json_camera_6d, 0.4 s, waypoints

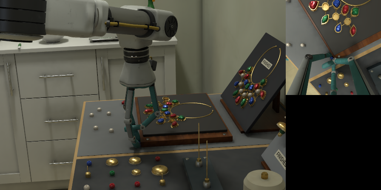R -6 111 1160, 4 95 32, 55 24 -80, 29, tips 0 -10 200, -28 -16 162, -16 10 200. Base. Camera 489, -4 -95 -32
{"arm": {"position": [-0.006, 0.111, 1.160], "rotation": [0.832, -0.210, 0.513, 0.553, 0.243, -0.797], "gripper": 0.029, "thumb": [0.000, -0.010, 0.200], "index": [-0.028, -0.016, 0.162], "middle": [-0.016, 0.010, 0.200]}, "base": [0.000, 0.000, 0.000]}

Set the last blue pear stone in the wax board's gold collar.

{"arm": {"position": [-0.005, 0.112, 1.159], "rotation": [0.833, -0.212, 0.512, 0.552, 0.243, -0.797], "gripper": 0.027, "thumb": [0.000, -0.010, 0.198], "index": [-0.028, -0.016, 0.163], "middle": [-0.016, 0.009, 0.200]}, "base": [0.000, 0.000, 0.000]}
